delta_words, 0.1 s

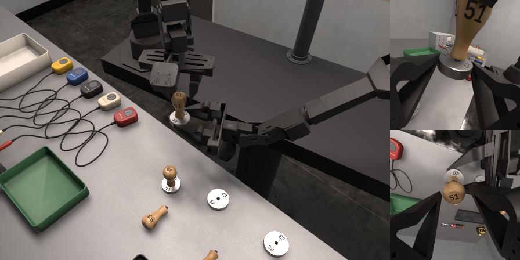R -38 502 522, 1 100 -5, 98 -2 -19, 45. L -37 578 521, -98 -1 21, 21 1 98, 49. Camera 756, 0 76 65, 100 1 0

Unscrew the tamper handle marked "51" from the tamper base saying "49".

R near 1 tipaway 1 L right 0 close 10
